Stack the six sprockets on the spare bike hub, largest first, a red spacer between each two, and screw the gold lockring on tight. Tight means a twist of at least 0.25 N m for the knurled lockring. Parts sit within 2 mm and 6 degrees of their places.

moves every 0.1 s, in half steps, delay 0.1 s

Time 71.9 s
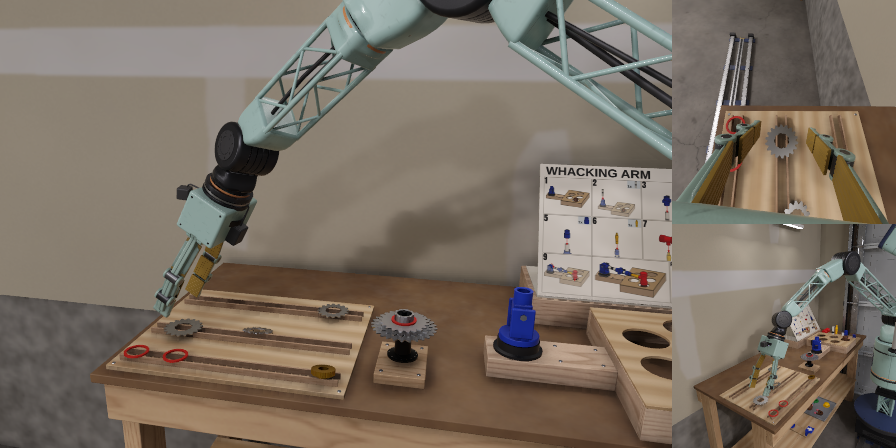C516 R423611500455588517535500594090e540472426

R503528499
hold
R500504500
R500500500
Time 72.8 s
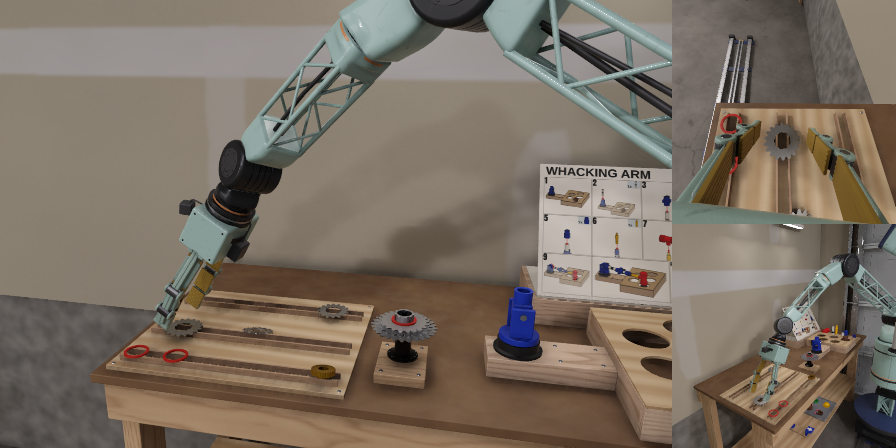C516 R423617500453587518535500594090e539475427

R500524500
R500512500
hold
hold
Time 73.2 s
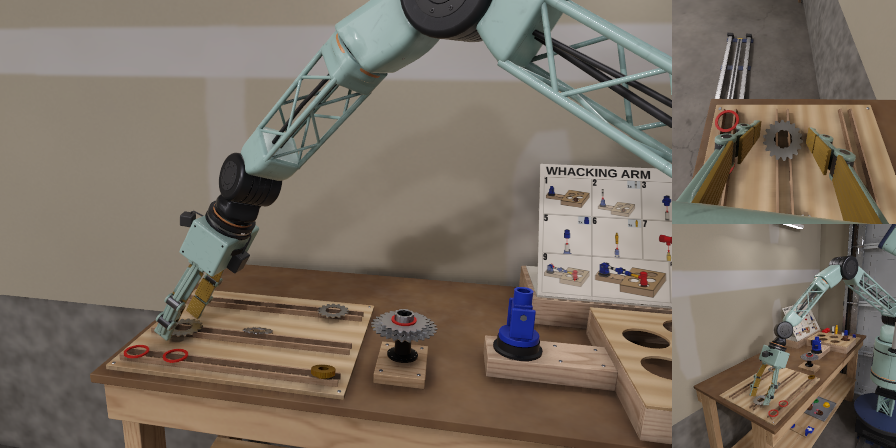C516 R423621500453587518535500594090e538477428

R500500500500500500460
R500500500500500500460
R500500500500500500460
R500500500500500500460
R500500500500500500460
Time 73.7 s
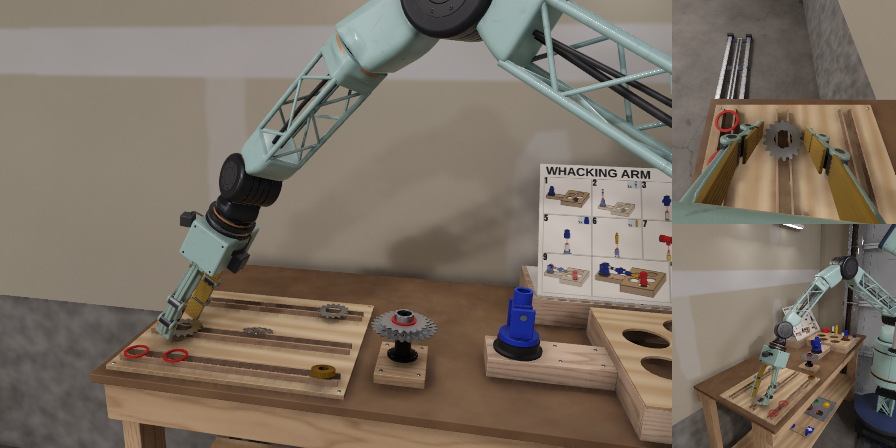C516 R423621500453587518535500594074e538477428

R500500500500500500490
R500500500500500500490
R500500500500500500490
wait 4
R502488501
R507474499
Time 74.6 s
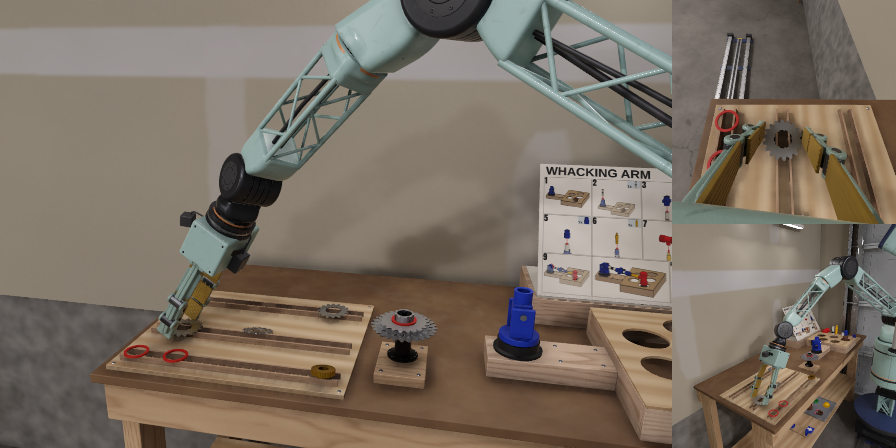C516 R423621500453586518535499594073e539476428

R529458492
R551450486498498499500
R573448480498496499500
R587456477
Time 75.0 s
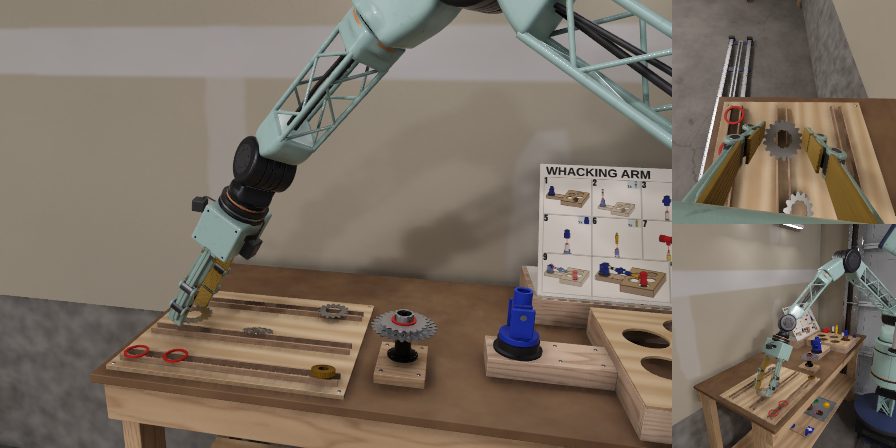C516 R434611497452586518535499594073e547464425

R595464473497494497500
R597468472
R598472470495494496500
R600476471497494497500
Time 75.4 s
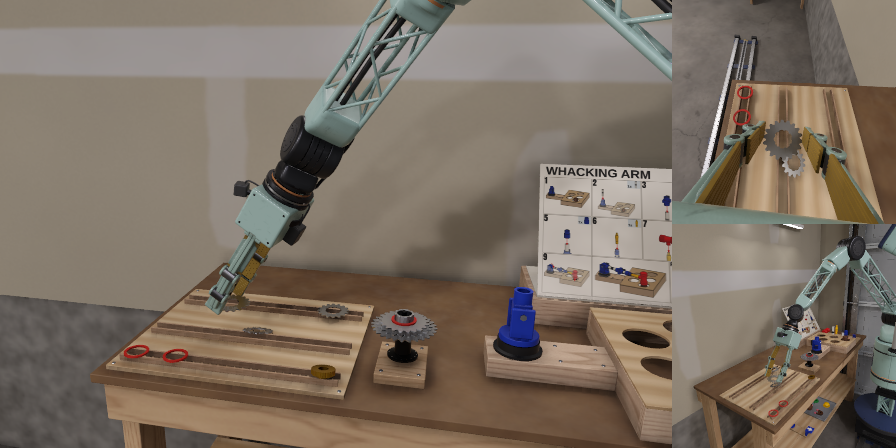C516 R454603491451586517532499595073e560449421

R602480472497494497500
R600480471497494497500
R602480472497494497500
R603482470495494496500
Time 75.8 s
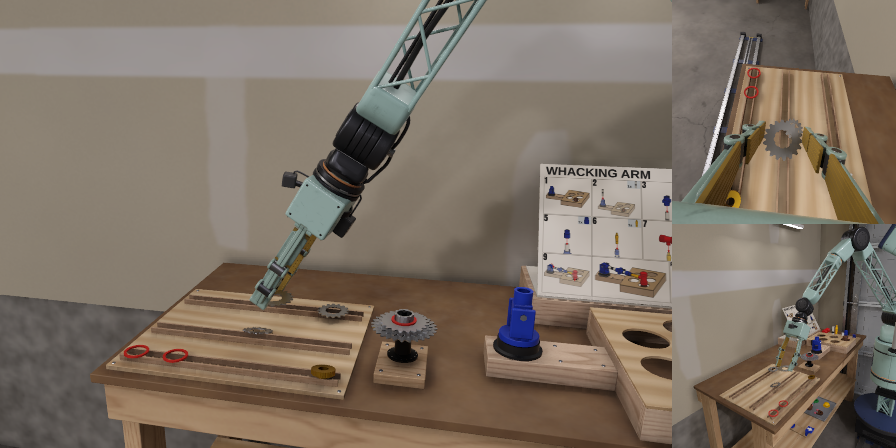C516 R476598486451585516529499596073e574437418

R603484470495494496500
R601486469497494497500
R601486469497494497500
R603486470498494495500
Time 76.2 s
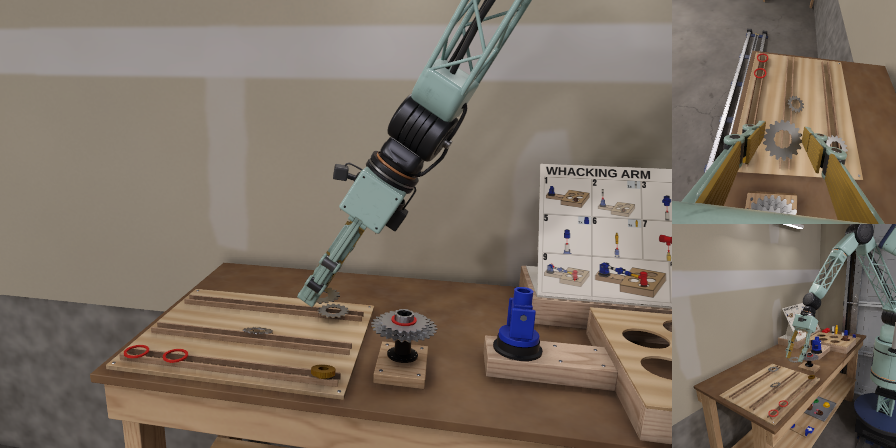C516 R498594480450586514525499597073e588427414

R603490470498494495500
R603494470497494497500
R595502471497494497500
R586510474497494497500
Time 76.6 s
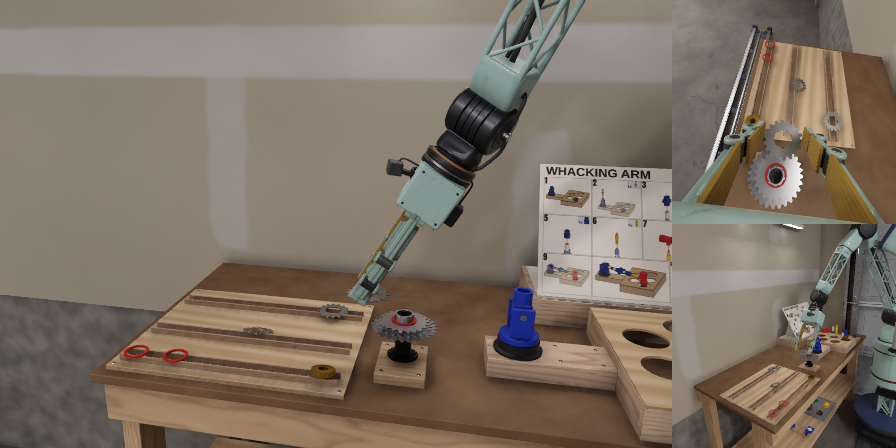C516 R520591474450586512522499598073e601421411

R566522481
R548530487497496497500
R525532491
R508526497
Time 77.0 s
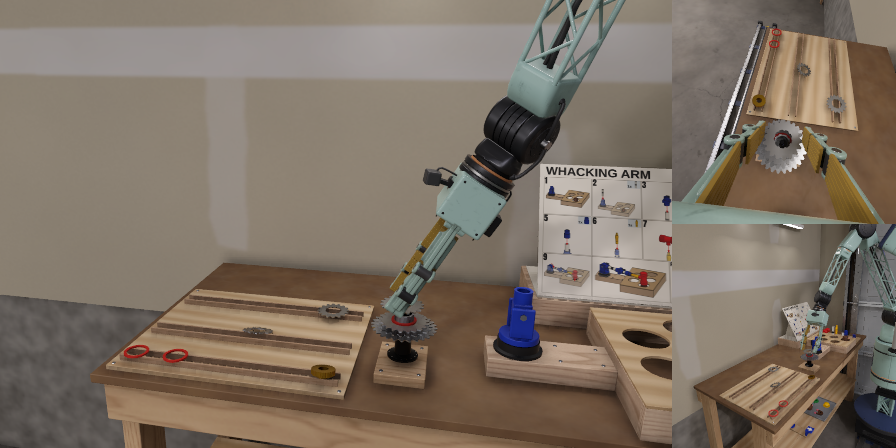C516 R531596471450586510519500598073e605421413

R500516500
R499508502
R498502499
R499502497
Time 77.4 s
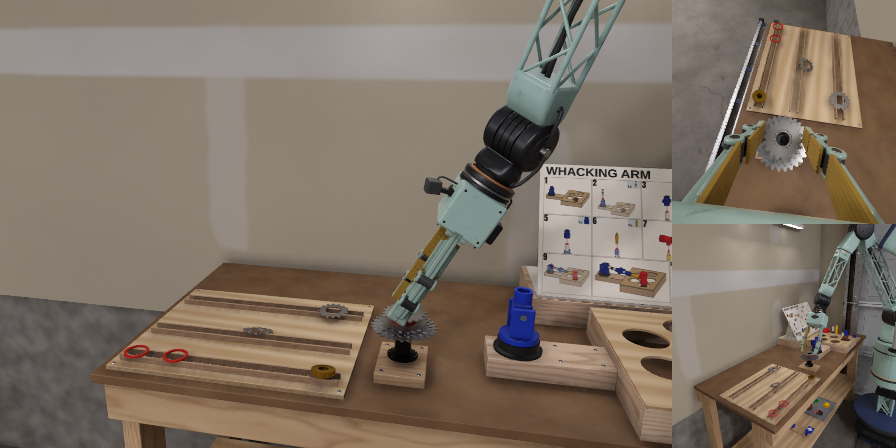C516 R531599471451587510519500598073e603422415

hold
hold
R500502500
R500504500
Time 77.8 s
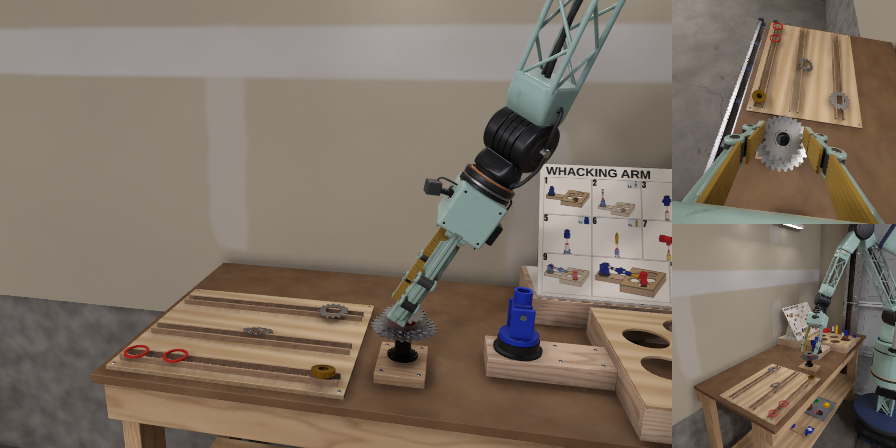C516 R531599470451587510519500598073e603422415

hold
hold
hold
R500506500
R500514500500500500512
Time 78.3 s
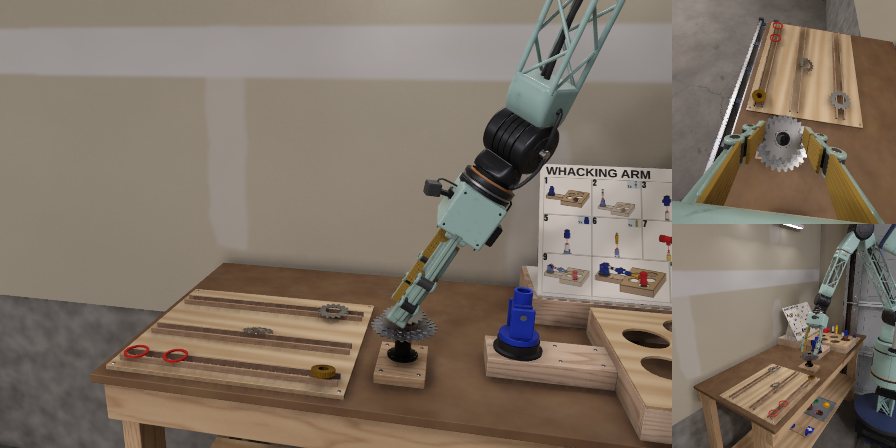C516 R531599470451587510519500598073e603422416

R500512500
hold
hold
hold
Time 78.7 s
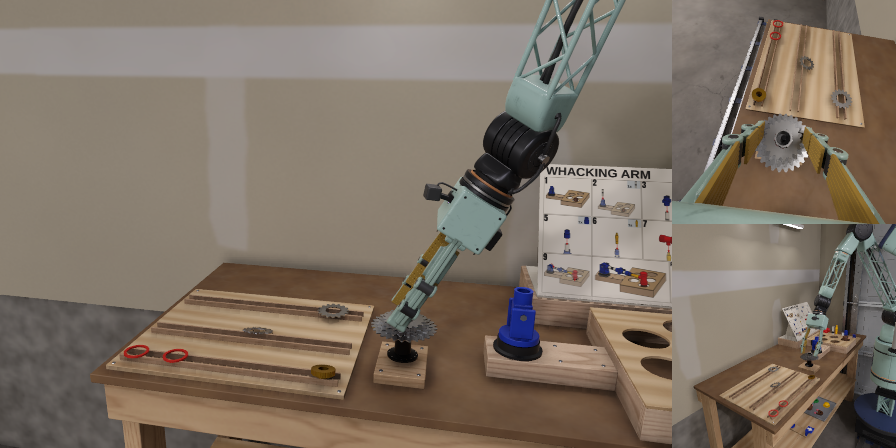C516 R531601470451587510519500598086e602423417

hold
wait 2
R500484500
R496468500500500500475
R473456504500498500500
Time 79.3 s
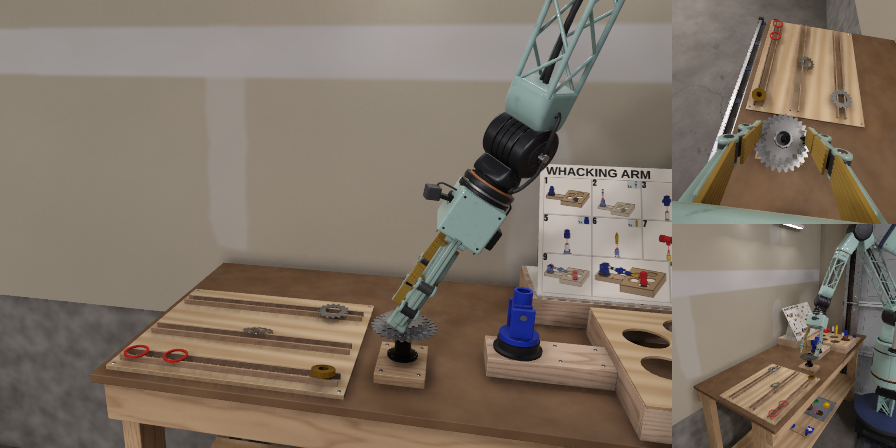C516 R531599471451587510519500598085e604421414

R443456514500496500500
R418472517500494500500
R403492515500494500500
R396504512499494502500
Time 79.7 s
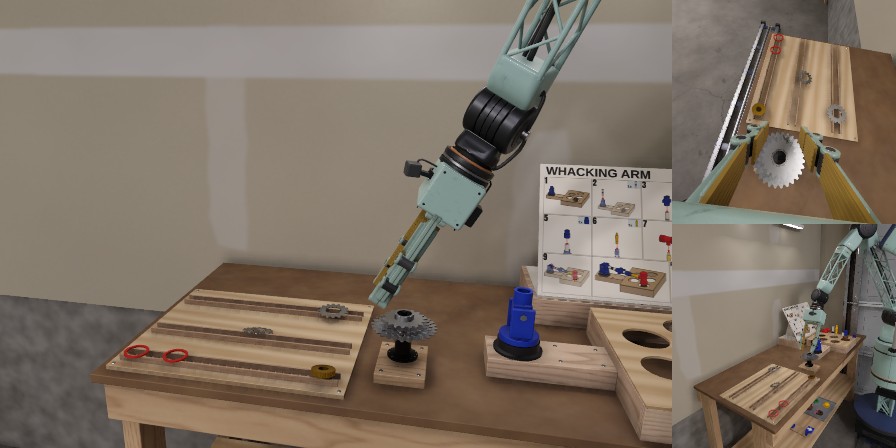C516 R518592473451587508516500599060e598423412

R396504506501494503500
R395504503501492503500
R392504500500492504500
R395506499502494505500
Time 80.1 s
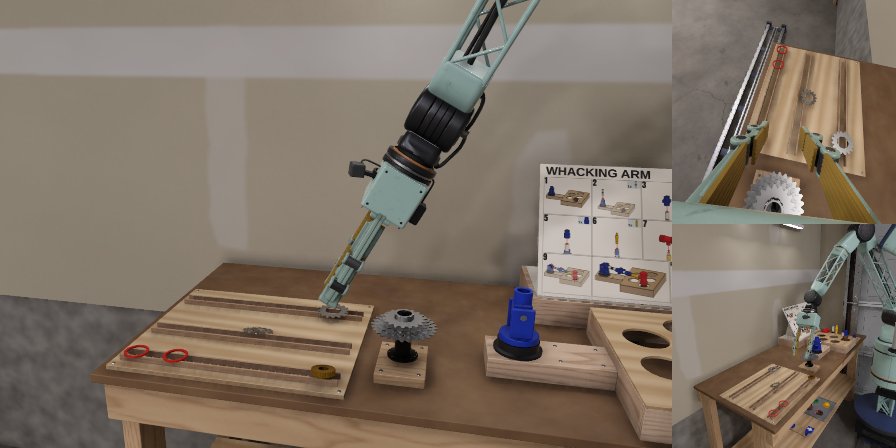C516 R495593474452588505510500599060e585429415

R394506496502494505500
R392506495500494504500
R395506494500492504500
R395508494500492504500
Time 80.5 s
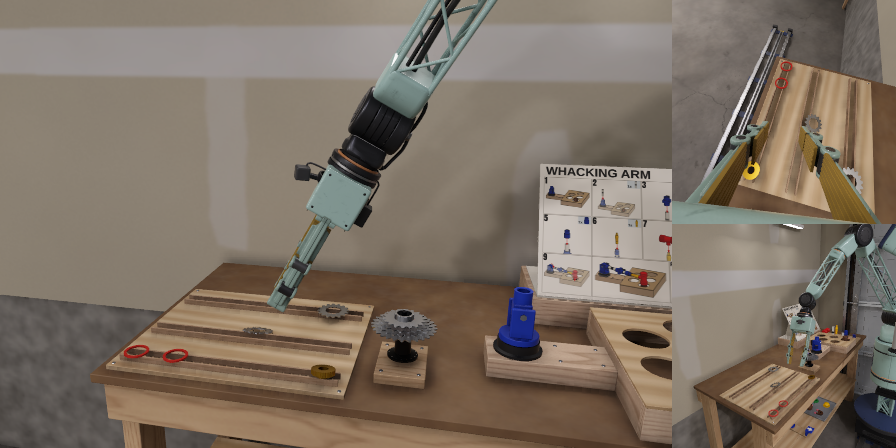C516 R472595474452588502505500600060e572437416

R395508494502494505500
R395512494502494505500
R395514493500494506500
R397522493500494506500
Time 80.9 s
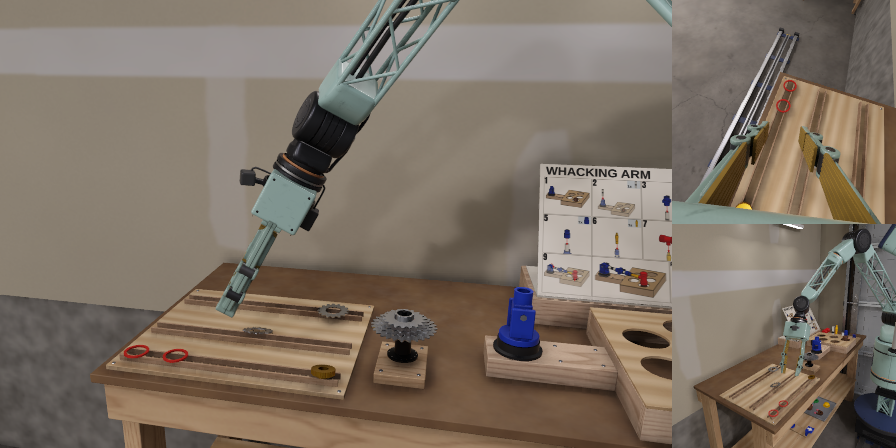C516 R450597472452588500500500600060e558447417

R402530493500492506500
R416540494502494505500
R437550496502496505500
R463550496
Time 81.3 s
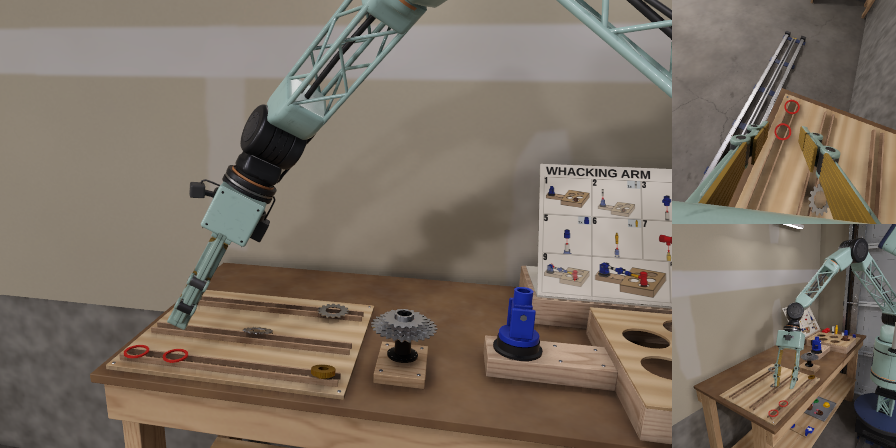C516 R431605471453588497495500600060e546460419

R485546500
R498534499
R503522499
R500512500
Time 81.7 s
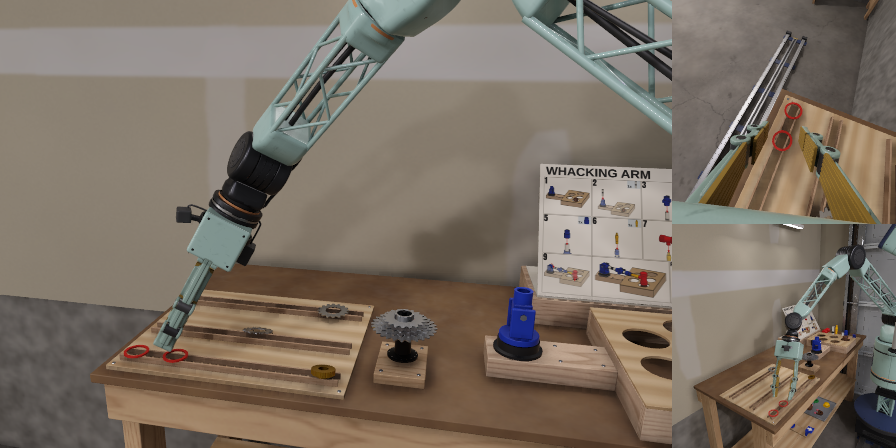C516 R428614471451587497495500600060e543464421

hold
hold
hold
R500514500
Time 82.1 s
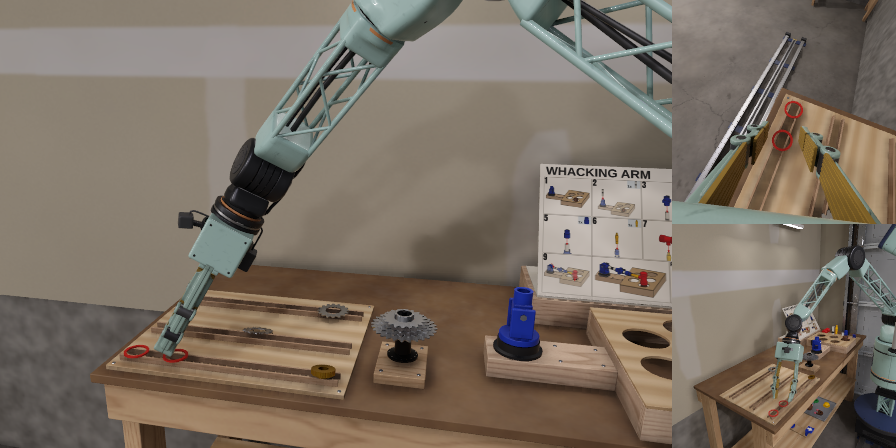C516 R428615471450587498495500600060e543465421

R498526499
R498530499
R498522499
R500512500
